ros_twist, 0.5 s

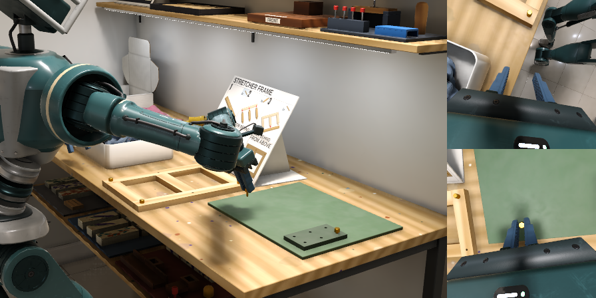R 475 -299 880, 42 -4 -91, -8 -100 1, 12. L 322 293 889, 0 -42 -91, -100 -1 0, 50. Base. Camera -669 -1429 1445, 66 70 -28, 73 -68 1

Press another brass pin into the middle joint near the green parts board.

right_twist: {linear: {x: -0.051, y: 0.221, z: 0.003}, angular: {x: 0.01, y: 0.00, z: 0.52}}
right_gripper: {position: 0.000}
left_twist: {linear: {x: 0.000, y: 0.000, z: 0.000}, angular: {x: 0.00, y: 0.00, z: 0.00}}
left_gripper: {position: 0.050}
cmd_vel: {linear: {x: 0.000, y: 0.000}, angular: {z: 0.000}}
